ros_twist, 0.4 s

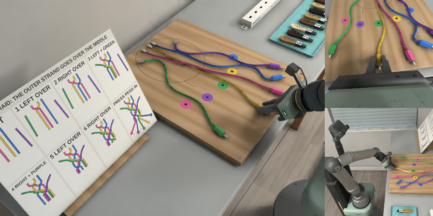R 348 172 17, 67 -5 -74, -8 -100 0, 17. Camera 184 870 751, 41 -52 -75, -79 -61 0

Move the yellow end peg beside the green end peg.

twist: {linear: {x: 0.014, y: 0.028, z: 0.123}, angular: {x: 0.00, y: 0.08, z: -0.07}}
gripper: {position: 0.000}
